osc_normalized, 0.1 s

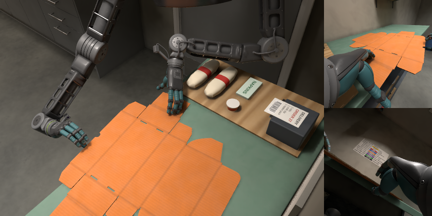R 510 -418 827, 54 76 -37, 20 31 93, 40, tips 15 19 125, 21 74 126, 4 74 125, -12 75 122. L 325 -140 824, 22 -45 -86, -95 -30 -9, 96, tips 15 29 113, 21 -123 113, 5 -125 113, -12 -130 106. Base. Camera 1075 -77 1608, -67 -6 -74, 0 100 -8

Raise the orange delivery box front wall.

[0.000, 0.000, 0.000, 0.000, 0.000, 0.000, 0.17, 0.000, 0.000, 0.000, 0.000, 0.000, 0.000, 0.000, 0.000, 0.000, 0.000, 0.000, 0.000, 0.000, 0.000, 0.000, 0.000, 0.000, 0.000, -1.00, 0.000, 0.000, 0.000, 0.000, 0.000, 0.000, 0.000, 0.000, 0.000, 0.000, 0.008, 0.003, 0.000, 0.000, 0.000]
